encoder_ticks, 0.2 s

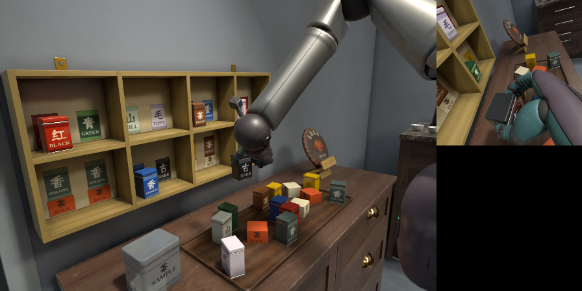R joints 30 55 45 114 62 -81 28, 578 -95 1029, 77 -15 -62, -19 -98 0, 47, tips 14 15 124, 23 77 126, 6 77 125, -10 43 56, -22 42 51. Torso joints 798. Base. Camera 99 472 1241, 70 -68 -22, -70 -71 -4
2384,2674,2560,3349,2749,1129,2364,47,14,15,124,23,77,126,6,77,125,-10,43,56,-22,42,51,798,0,0,2048

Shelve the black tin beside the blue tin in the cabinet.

2258,2729,2586,3227,2813,1066,2321,32,15,32,122,23,68,125,6,69,123,-10,43,56,-22,41,51,797,0,0,2048
